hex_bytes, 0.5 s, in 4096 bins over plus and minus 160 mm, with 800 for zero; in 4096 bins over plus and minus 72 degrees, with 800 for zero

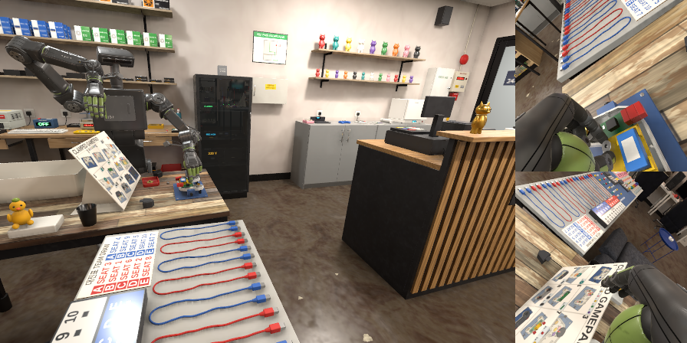R -710 137 1132, 0 100 0, 41 0 -91, 96, tips 15 -12 123, 21 106 124, 4 106 125, -13 107 122, -28 104 102. L -316 440 1120, 0 100 2, -47 -1 88, 2, tips 16 -35 123, 16 -60 124, 6 -44 73, -10 -40 65, -21 -39 59. Base. Camera 1244, 1 32 95, 100 -4 0

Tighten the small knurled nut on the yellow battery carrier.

8048098038008008000008008008008008008008008008008008008008008008007EC7DB8058057F1C1DFF180181F80A7FF7F78118038087EE8027FC7FB7FD7FD7F8800800800
